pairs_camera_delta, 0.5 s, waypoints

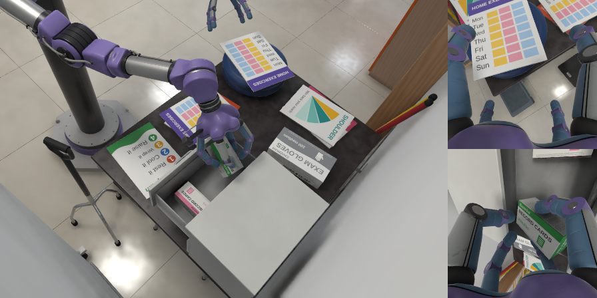R 23 24 1044, 32 76 56, 1 -60 80, 56, tips 0 -32 176, 49 -6 178, -6 44 178, -29 0 175. L 22 -562 1543, 24 93 27, -58 36 -73, 195, tips 0 110 179, 110 0 179, 0 -110 179, -110 0 179. Camera 1949, 10 -49 -86

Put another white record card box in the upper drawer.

R: position x=-5 y=+32 z=+37 rotation rx=+0.6 ry=+0.2 rz=+0.0 grip=-15 thumb thumb_x=+0 thumb_y=+0 thumb_z=+0 index index_x=-10 index_y=+6 index_z=-3 middle middle_x=+6 middle_y=-10 middle_z=-3 ring ring_x=+1 ring_y=+0 ring_z=+0 | L: position x=+0 y=+0 z=+0
